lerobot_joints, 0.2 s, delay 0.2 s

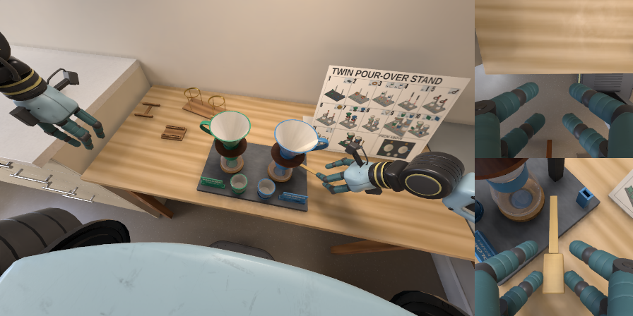R joints 57 88 -73 136 79 -48 88, 399 -213 883, 34 41 -85, 77 -64 0, 30, tips 19 -23 131, 19 23 131, -19 18 132, -19 -19 132. L joints 125 106 -100 124 -84 115 -70, 303 438 1021, 0 0 -100, -1 -100 0, 30, tips 18 23 131, 19 -23 132, -19 -17 131, -19 17 131. Torso joints 655. Base. Head 12 57. Camera 120 14 1342, 53 11 -84, 20 -98 0
{"right_j1.pos": 56.9, "right_j2.pos": 88.0, "right_j3.pos": -72.8, "right_j4.pos": 135.8, "right_j5.pos": 78.8, "right_j6.pos": -47.9, "right_j7.pos": 87.7, "right_grip.pos": 27, "right_thumb_x.pos": 18.7, "right_thumb_y.pos": -23.2, "right_thumb_z.pos": 131.1, "right_index_x.pos": 18.6, "right_index_y.pos": 23.3, "right_index_z.pos": 131.2, "right_middle_x.pos": -18.6, "right_middle_y.pos": 18.1, "right_middle_z.pos": 131.6, "right_ring_x.pos": -18.6, "right_ring_y.pos": -19.0, "right_ring_z.pos": 131.7, "left_j1.pos": 124.8, "left_j2.pos": 105.7, "left_j3.pos": -100.1, "left_j4.pos": 124.0, "left_j5.pos": -83.9, "left_j6.pos": 114.6, "left_j7.pos": -70.3, "left_grip.pos": 27, "left_thumb_x.pos": 18.5, "left_thumb_y.pos": 22.7, "left_thumb_z.pos": 130.8, "left_index_x.pos": 18.6, "left_index_y.pos": -23.1, "left_index_z.pos": 131.6, "left_middle_x.pos": -18.6, "left_middle_y.pos": -17.2, "left_middle_z.pos": 130.8, "left_ring_x.pos": -18.6, "left_ring_y.pos": 17.4, "left_ring_z.pos": 131.4, "t1.pos": 655.2, "forward.pos": 0.0, "left.pos": 0.0, "turn_left.pos": 0.0, "pan.pos": 11.6, "tilt.pos": 57.4}

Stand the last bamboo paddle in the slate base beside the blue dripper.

{"right_j1.pos": 65.2, "right_j2.pos": 91.3, "right_j3.pos": -62.5, "right_j4.pos": 136.6, "right_j5.pos": 95.6, "right_j6.pos": -59.4, "right_j7.pos": 84.2, "right_grip.pos": 28, "right_thumb_x.pos": 18.7, "right_thumb_y.pos": -23.2, "right_thumb_z.pos": 131.0, "right_index_x.pos": 18.6, "right_index_y.pos": 23.3, "right_index_z.pos": 131.2, "right_middle_x.pos": -18.6, "right_middle_y.pos": 14.4, "right_middle_z.pos": 130.7, "right_ring_x.pos": -18.6, "right_ring_y.pos": -15.4, "right_ring_z.pos": 130.8, "left_j1.pos": 124.8, "left_j2.pos": 105.6, "left_j3.pos": -100.1, "left_j4.pos": 123.9, "left_j5.pos": -83.9, "left_j6.pos": 114.5, "left_j7.pos": -70.2, "left_grip.pos": 27, "left_thumb_x.pos": 18.5, "left_thumb_y.pos": 22.7, "left_thumb_z.pos": 130.8, "left_index_x.pos": 18.6, "left_index_y.pos": -23.1, "left_index_z.pos": 131.6, "left_middle_x.pos": -18.6, "left_middle_y.pos": -17.2, "left_middle_z.pos": 130.8, "left_ring_x.pos": -18.6, "left_ring_y.pos": 17.5, "left_ring_z.pos": 130.8, "t1.pos": 655.2, "forward.pos": 0.0, "left.pos": 0.0, "turn_left.pos": 0.0, "pan.pos": 11.6, "tilt.pos": 57.4}
